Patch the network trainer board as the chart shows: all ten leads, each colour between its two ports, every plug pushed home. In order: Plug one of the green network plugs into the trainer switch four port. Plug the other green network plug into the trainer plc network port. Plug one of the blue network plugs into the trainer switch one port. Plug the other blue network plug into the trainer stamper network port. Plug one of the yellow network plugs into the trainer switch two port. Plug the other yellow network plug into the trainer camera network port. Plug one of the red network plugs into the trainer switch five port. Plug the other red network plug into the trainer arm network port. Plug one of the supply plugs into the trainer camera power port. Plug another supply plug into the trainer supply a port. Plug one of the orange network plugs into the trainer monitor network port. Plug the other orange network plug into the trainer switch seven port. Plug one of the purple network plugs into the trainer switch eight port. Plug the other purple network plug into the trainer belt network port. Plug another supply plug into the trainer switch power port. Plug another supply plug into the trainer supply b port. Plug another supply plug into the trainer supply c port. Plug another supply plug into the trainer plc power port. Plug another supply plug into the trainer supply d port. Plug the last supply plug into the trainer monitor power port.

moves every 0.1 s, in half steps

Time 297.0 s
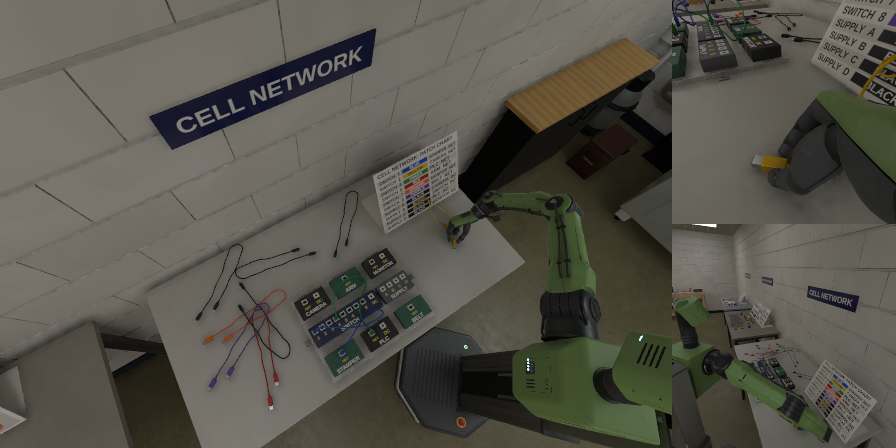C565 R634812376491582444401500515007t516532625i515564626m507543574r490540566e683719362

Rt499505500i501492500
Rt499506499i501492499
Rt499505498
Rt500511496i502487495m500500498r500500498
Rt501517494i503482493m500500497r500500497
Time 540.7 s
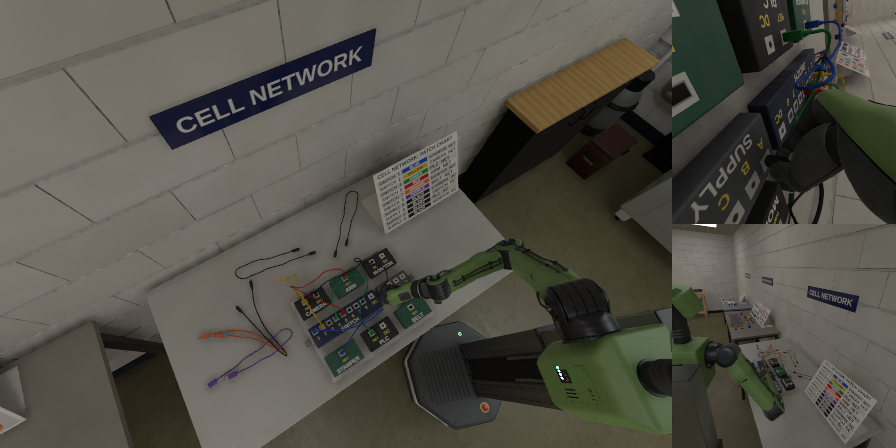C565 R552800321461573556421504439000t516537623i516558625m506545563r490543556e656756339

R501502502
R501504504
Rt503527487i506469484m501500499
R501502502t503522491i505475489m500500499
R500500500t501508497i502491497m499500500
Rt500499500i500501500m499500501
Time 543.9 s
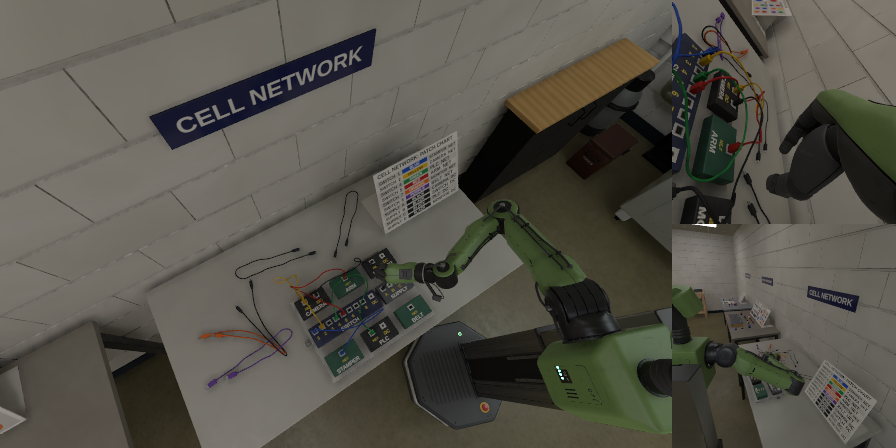C565 R545766329466584542406470484016t515524625i515568626m506543574r490540566e640727362

R474478536479528513500
R474480536479528513500
R477480537481528513500
R478480537480528515500
R481480538480528515500
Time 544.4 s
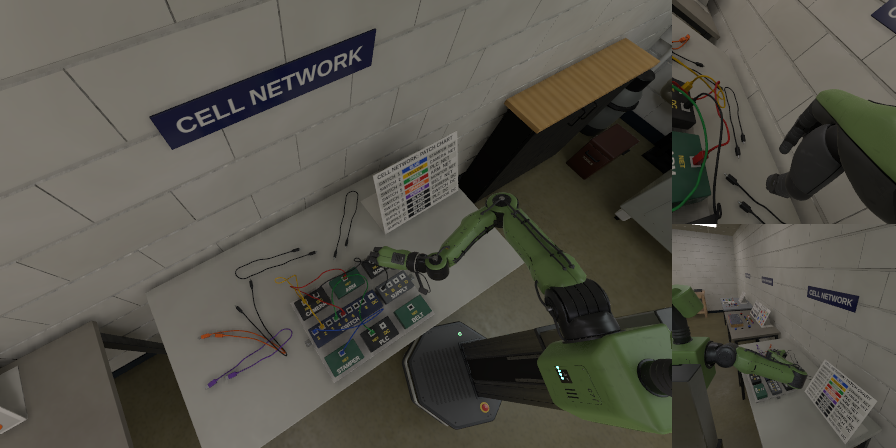C565 R539762338465587534411458516016t515524625i515568626m506543574r490540566e636720364

R482480540480528515500
R483480537480526517500
R484482539480526517500
R487484536482524516500
R490488522489516510500
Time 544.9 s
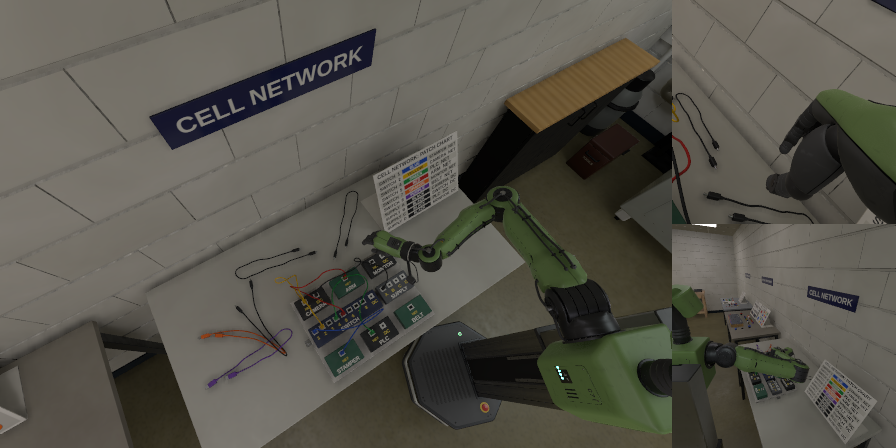C565 R534757349459587526425451545016t515524625i515568626m506543574r490540566e634714366

hold
hold
hold
hold
hold
R502500499
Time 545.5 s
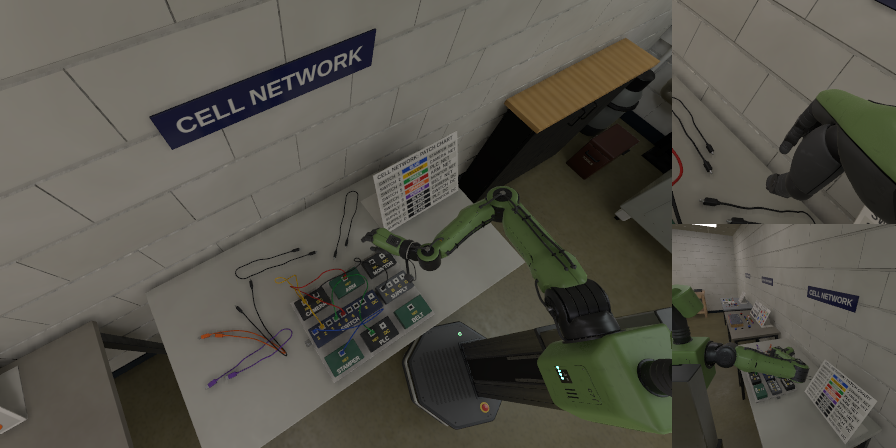C565 R534756350458587526427451548016t515524625i515568626m506543574r490540566e634714366

R502498499
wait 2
R500500500500500500500
hold
B500500503
B500500512
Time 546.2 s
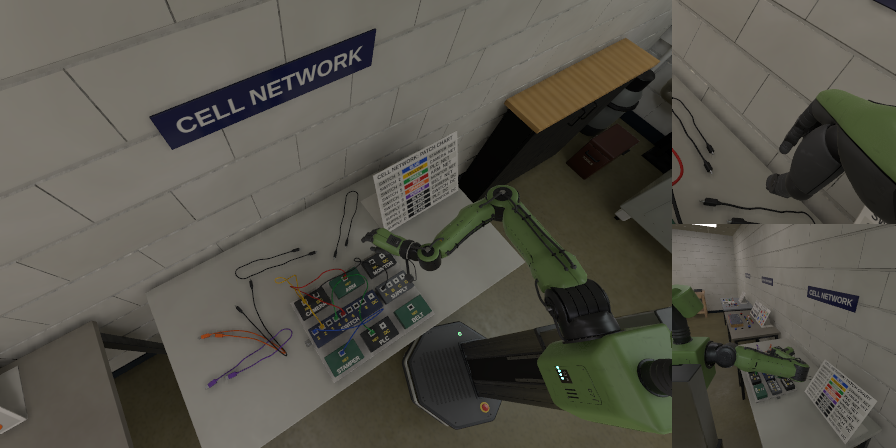C565 R533756349458587526427451548016t515524625i515568626m506543574r490540566e633713366

B500500518
B500500514
R499500498 B503500506
B510500505
B520500508
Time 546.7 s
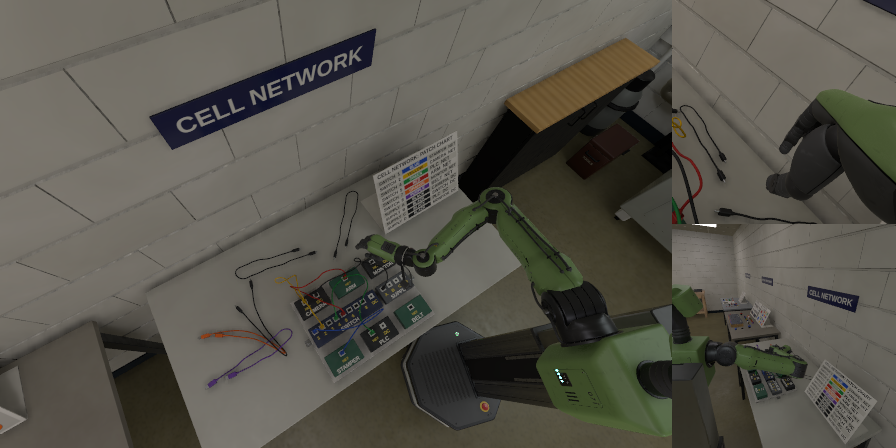C565 R527756343457587524425451545016t515524625i515568626m506543574r490540566e626713364

B529500513
B537501517
B545501521
R497500497 B552501522
B558501525
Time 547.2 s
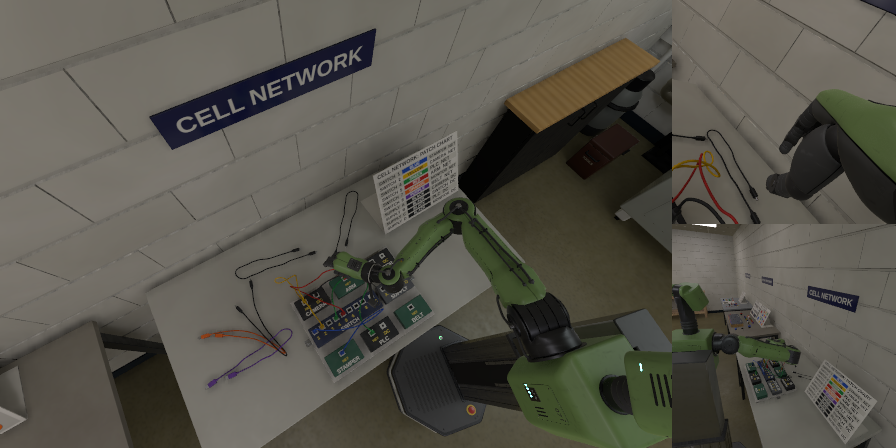C565 R497756326455587521422451539016t515524625i515568626m506543574r490540566e598714355

B563502528
B567502530
B568502529
B569502529
B569502530
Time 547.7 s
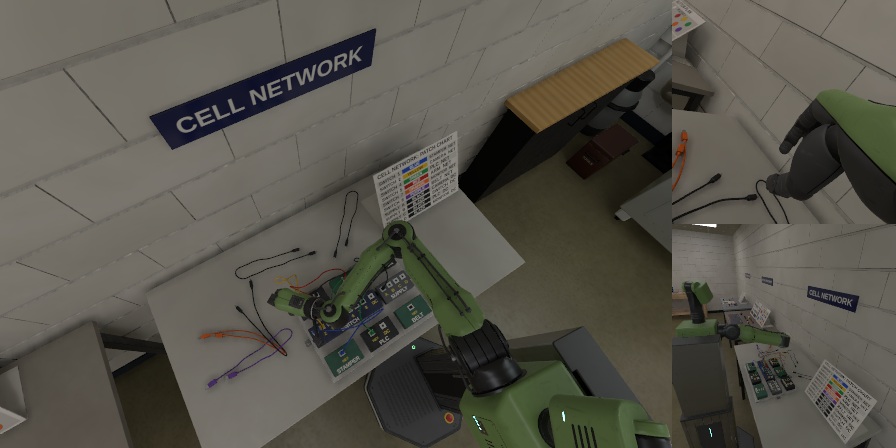C565 R454756295453587516418451530016t515524625i515568626m506543574r490540566e552714337

B567502529
B563502528
B559502526
B554501523
B547501519
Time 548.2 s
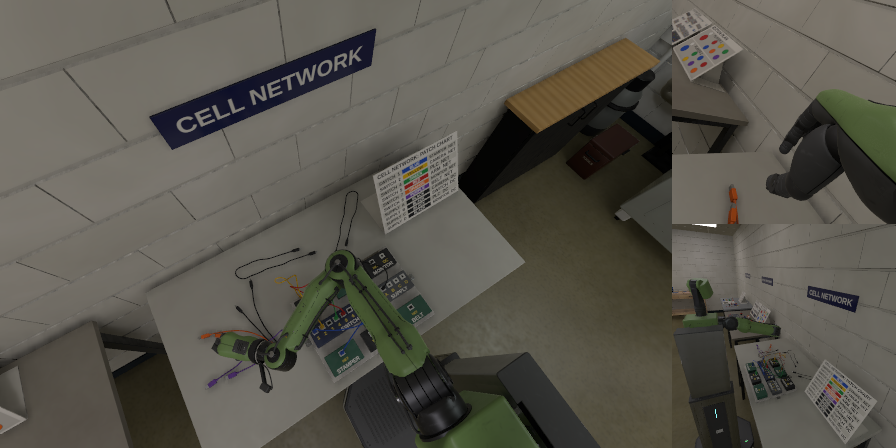C565 R418756265452587511416451522016t515524625i515568626m506543574r490540566e510714315

B540501517
R504498504 B532501514
B523500509
B513500505
hold
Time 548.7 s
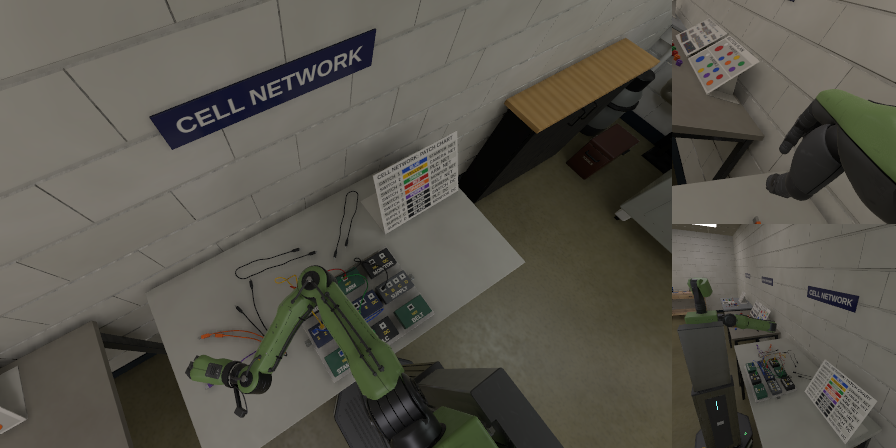C565 R405757252452587510415451518016t515524625i515568626m506543574r490540566e492713304

hold
hold
hold
hold
R498502498
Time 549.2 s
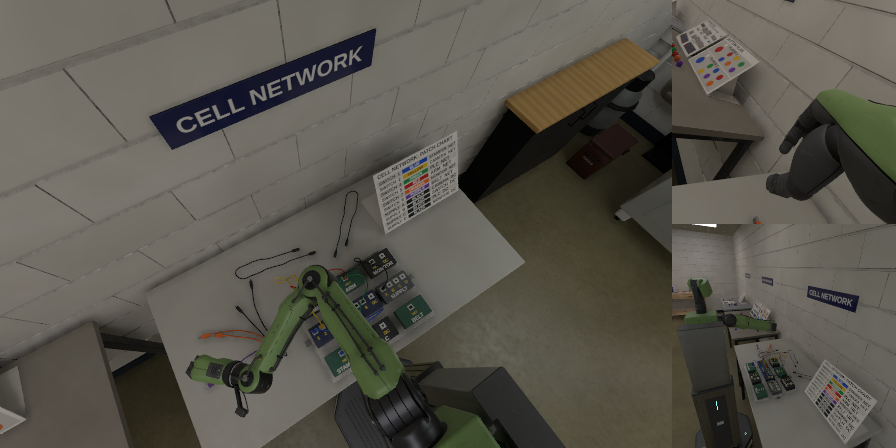C565 R405756252452587509415451518016t515524625i515568626m506543574r490540566e492713303

R502510500e500510500
R502522500e500520500
R500536500e500536500
R498548500e502552498
R500558500e506562496
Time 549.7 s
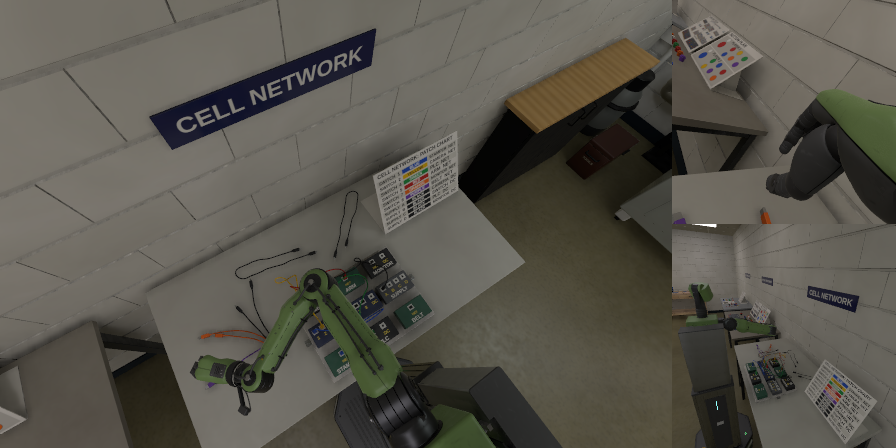C565 R405766252452587509415451518016t515524625i515568626m506543574r490540566e492721303

R502554498e504558498
R502548498e502550498
R502546500e500542500
R500546500e500540500
R500542500e500540500
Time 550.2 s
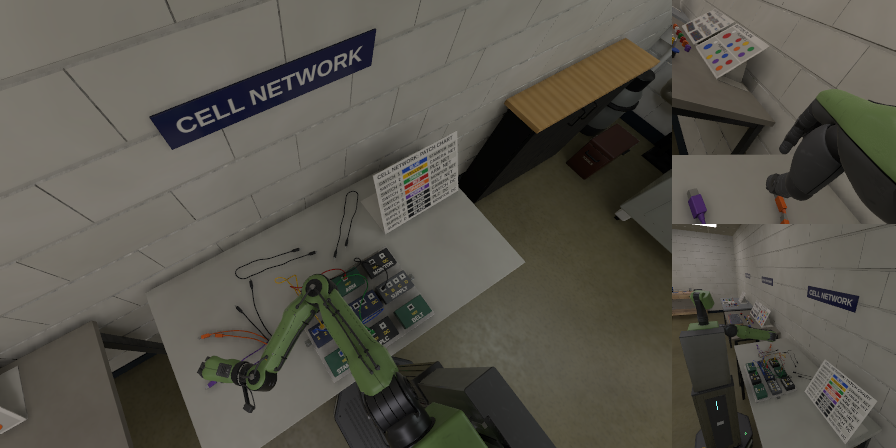C565 R405779252453588509414452518016t515524625i515568626m506543574r490540566e493735303

R500544500e500544500
R502544500e500542500
R502536500e496532502
R500522498e496520502
R500510498
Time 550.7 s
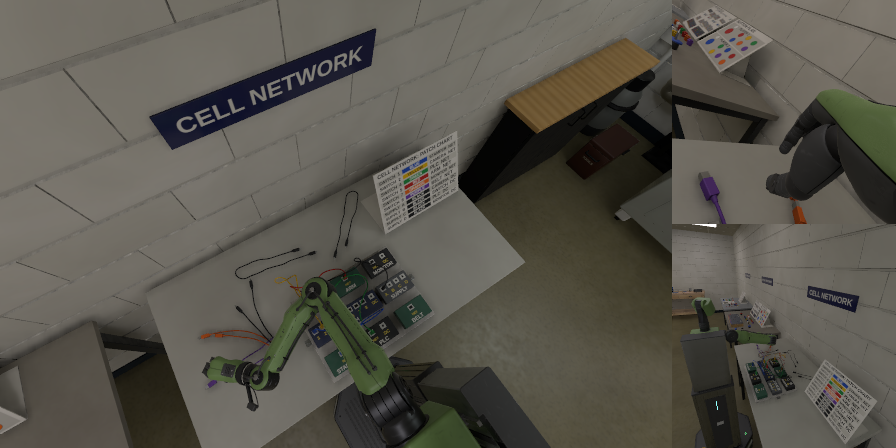C565 R405788252452587509415451518016t515524625i515568626m506543574r490540566e492744304

hold
hold
hold
R498500502498502500500
R491498514490510503500
R485498525480520507500
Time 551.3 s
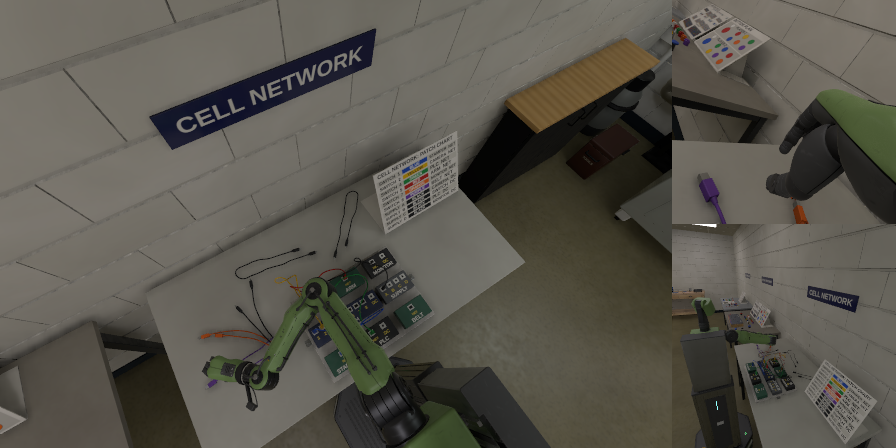C565 R405788253451587508416451523016t515524625i515568626m506543574r490540566e492744304

R482500533476524509500
R484504535474524509500
R484506535474524509500
R486510535474524509500
R490516534474522509500
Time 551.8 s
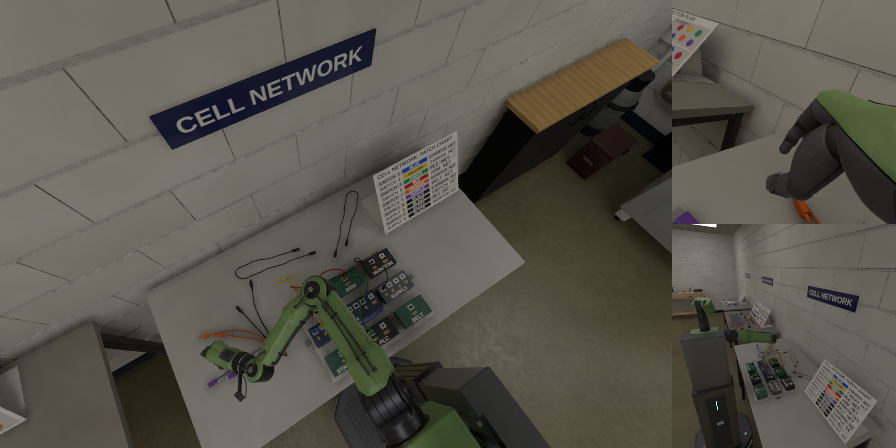C565 R400789262445584498428454552016t515524625i515568626m506543574r490540566e491741304

R492518536474522509500
R492520536472522509500
R494522532472522509500
R496524532472522509500
R498524532472520509500
